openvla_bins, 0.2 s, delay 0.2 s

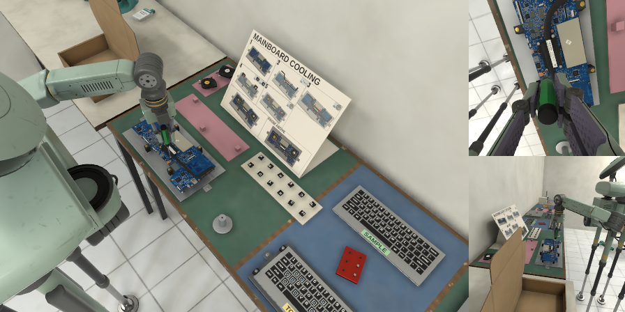R -208 -62 1069, 0 59 81, 90 -35 25, 20. Base. Camera 974, 0 -59 -81

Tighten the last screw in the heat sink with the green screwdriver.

128 128 128 129 180 200 0 128 128 128
